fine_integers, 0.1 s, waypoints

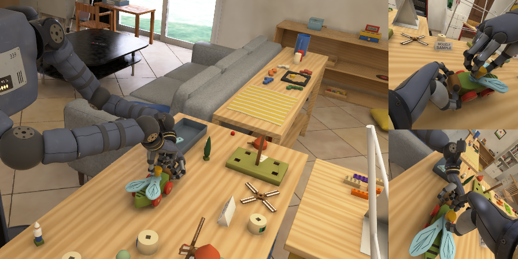R 559 108 96, -1 -1 -100, 16 99 -1, 37, tips 15 21 124, 24 72 126, 6 73 125, -10 40 66, -22 39 60. L 565 160 28, -10 -79 -60, -99 13 0, 27, tips 16 -19 107, 16 -76 108, 6 -45 63, -10 -43 56, -22 -42 51. Camera 912 -781 781, -24 84 -49, 94 33 11
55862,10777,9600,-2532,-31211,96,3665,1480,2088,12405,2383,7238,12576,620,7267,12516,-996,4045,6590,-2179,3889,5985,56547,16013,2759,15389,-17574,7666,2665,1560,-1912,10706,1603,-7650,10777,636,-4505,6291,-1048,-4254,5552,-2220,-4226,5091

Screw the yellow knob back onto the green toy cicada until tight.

55834,10780,9574,4688,-31027,-115,3660,1498,2069,12411,2385,7232,12579,617,7248,12511,-996,4045,6602,-2158,3894,6000,56484,16086,2767,15386,-17614,7632,1236,1617,-3371,10217,1914,-6093,10252,638,-4432,6254,-1071,-4278,5538,-2162,-4184,5116
